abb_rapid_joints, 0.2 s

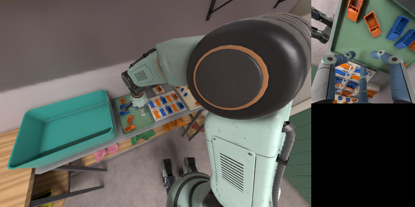R joints -36 19 104 -9 48 24, 374 274 58, 1 0 -100, 96 30 1, 44, tips 0 -30 146, 26 15 146, -26 15 147. Torso joints 174. Camera 50 206 592, 56 -3 -83, -6 -100 0
MoveAbsJ [-35.6,19.3,103.6,-8.8,48.3,23.8], vmax, fine, tool0;
g_MoveTo 43.6;
Set_thumb [0.0,-30.0,146.3];
Set_index [25.6,15.1,146.3];
Set_middle [-25.7,15.0,146.5];
Set_torso [174.2];

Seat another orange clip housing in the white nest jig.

MoveAbsJ [-39.5,20.6,102.3,-9.1,49.1,4.2], vmax, fine, tool0;
g_MoveTo 43.9;
Set_thumb [0.0,-30.1,146.3];
Set_index [26.3,15.0,146.2];
Set_middle [-25.9,15.0,146.6];
